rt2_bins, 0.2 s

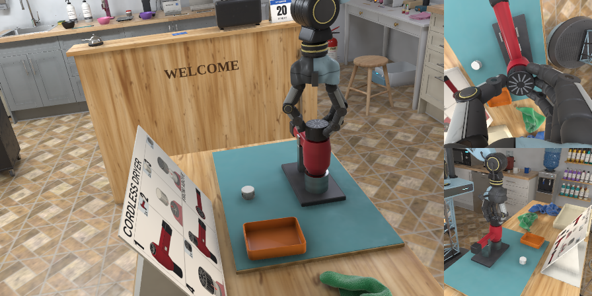R 699 -88 214, -1 0 -100, -99 16 1, 51, tips 0 -33 175, 30 25 176, 0 41 179, -30 28 177. Camera 861 810 634, 8 -88 -46, -99 -3 -10

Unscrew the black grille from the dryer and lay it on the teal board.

0 128 129 129 128 128 180 195 128 128 128 128 128 128 128 128 128 128 128 128
